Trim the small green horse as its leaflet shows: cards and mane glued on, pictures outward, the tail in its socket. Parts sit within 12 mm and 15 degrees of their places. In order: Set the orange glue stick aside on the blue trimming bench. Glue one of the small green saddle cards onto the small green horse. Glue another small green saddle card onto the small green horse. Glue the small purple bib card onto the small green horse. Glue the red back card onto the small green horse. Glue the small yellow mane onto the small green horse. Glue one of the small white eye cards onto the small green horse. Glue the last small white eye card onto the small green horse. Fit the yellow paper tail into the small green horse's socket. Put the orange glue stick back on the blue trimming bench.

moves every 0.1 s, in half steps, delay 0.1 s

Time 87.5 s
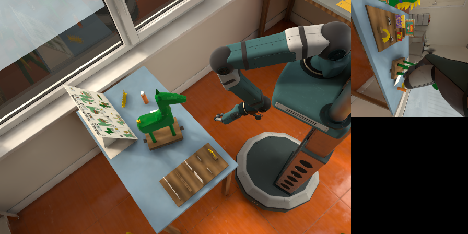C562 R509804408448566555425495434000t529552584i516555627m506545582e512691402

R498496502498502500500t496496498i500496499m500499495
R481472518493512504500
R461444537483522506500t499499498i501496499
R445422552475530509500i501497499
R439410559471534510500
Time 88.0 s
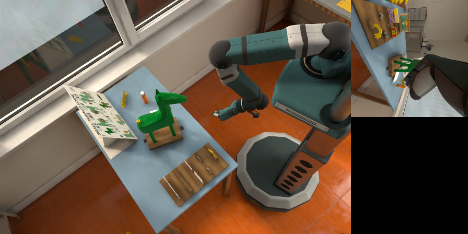C562 R505798412451568555419489442000t521544580i517550625m506543575e511683406

R435404562470534512500
R435402562470532514500
R435404562470530514500
R437404564471528516500
R437404564471528516500
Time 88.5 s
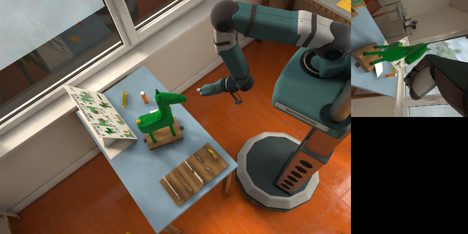C562 R488773428459578547409467475000t521544580i518548624m506543575e516652418

R437404564471526516500
R437404564473524518500
R437404562473522518500
R437404562471522518500
R439404561471522518500
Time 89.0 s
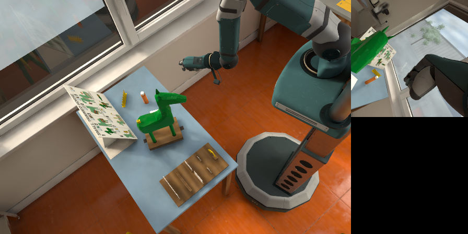C562 R470746444456583535414450508000t521544580i518548624m506543575e529628423

R441408559473520518500
R446414556477516517500
R464446536486510511500
R489480515495504505500
hold
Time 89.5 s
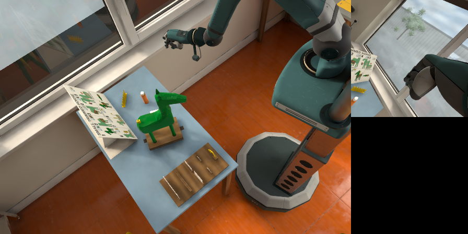C562 R455724458449582524425443534000t521544580i518548624m506543575e538616424

hold
hold
R500504500
R500510500e500510500
R500516500e500516500
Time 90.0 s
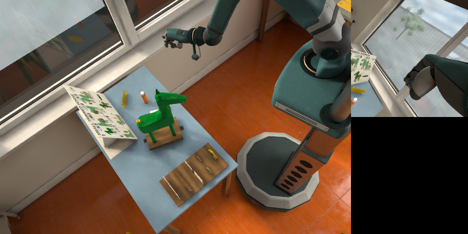C562 R455724458448582524425443534000t521544580i518548624m506543575e538617424

R500520500e502522500
R500526500e500528500
R500534500e500534500
R500540500e500540500
R500544500e498544500
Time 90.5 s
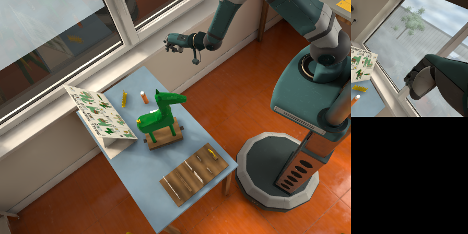C562 R455732458448582524425443534000t521544580i518548624m506543575e538623424

R500550500e495548503
R500548500e496546503
R500544500e500544500
R500542500e500542500
R502542500e500542500
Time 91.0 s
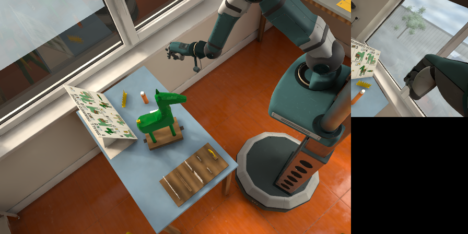C562 R455745458448582524425443534000t521544580i518548624m506543575e538636425

R500544500e498544500
R500540500e500540500
R500540500e500540500
R500538500e502540500
R500540502e502542500
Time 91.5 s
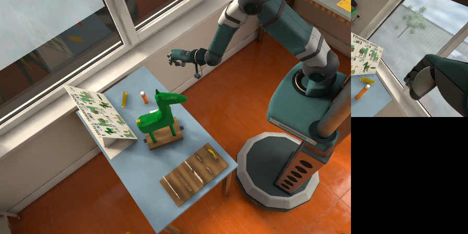C562 R455757458448582524425443534000t521544580i518548624m506543575e537647425

R500544502e500544500
R500546500e498544500
R500542500e500542500
R500538500e502540500
R502542500e500542500
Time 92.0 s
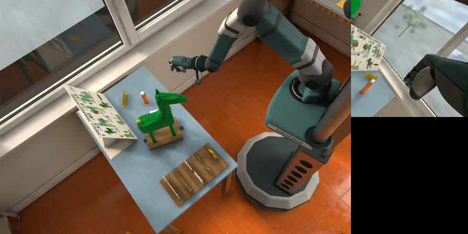C562 R455768458448582524425443534000t521544580i518548624m506543575e537659425

R502542500e500542500
R500544500e498542500
R500538500e500538500
R500536500e502538500
R500540500e500540500
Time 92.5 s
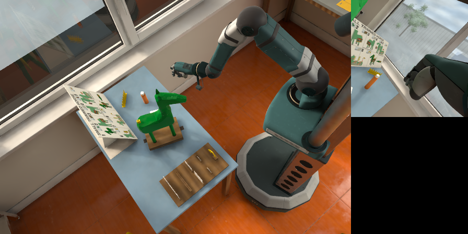C562 R455779458448582524425443534000t521544580i518548624m506543575e537671425

R500542500e500542500
R500542500e500542500
R500540500e502540500
R500540500e500542500
R500542500e500542500
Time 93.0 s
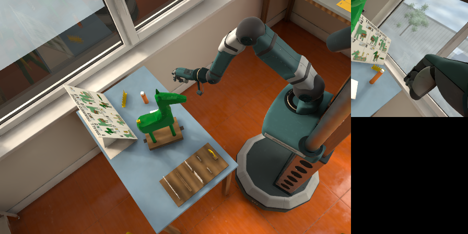C562 R455791458448582524425443534000t521544580i518548624m506543575e537682425

R500542500e500542500
R500542500e500542500
R500540500e500540500
R500538500e502538500
R500542502e500542500
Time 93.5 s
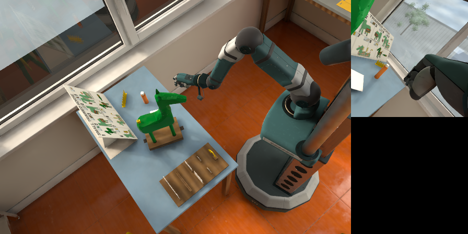C562 R455802458448582524425443534000t521544580i518548624m506543575e537693425

R500542502e500542500
R500542500e500542500
R502540500e500540500
R502540500e500540500
R500540500e500540500
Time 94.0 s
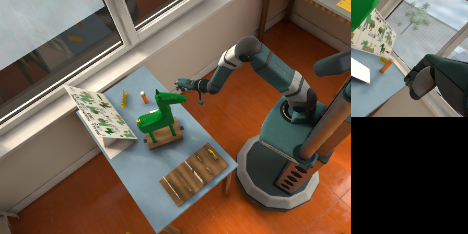C562 R455814458448582524426443534000t521544580i518548624m506543575e538705425

R500536500e502538500
R500530500e505534497
R500524500e505528497
R500518500e504520499
R500510500
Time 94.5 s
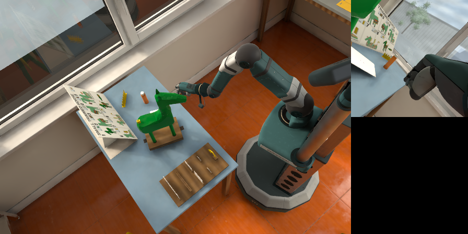C562 R455822458448582524425443534000t521544580i518548624m506543575e538714424

hold
hold
R470514484500494500500
R438526466500490500500
R415536454500486500500
